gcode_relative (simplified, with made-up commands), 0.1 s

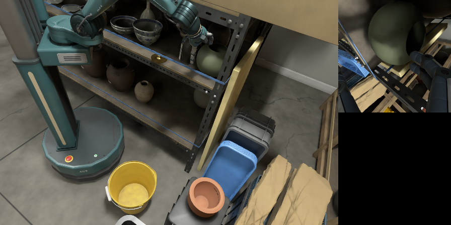R 630 -195 1006, 60 36 -71, 61 37 70, 96, tips 0 -82 111, 10 28 124, -10 28 124. Camera 276 -913 1424, 22 65 -73, 97 -21 11

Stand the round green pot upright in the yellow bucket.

G91 G1 X6.1 Y3.9 Z-4.4 A0.0 B0.0 C-0.3 S95.1
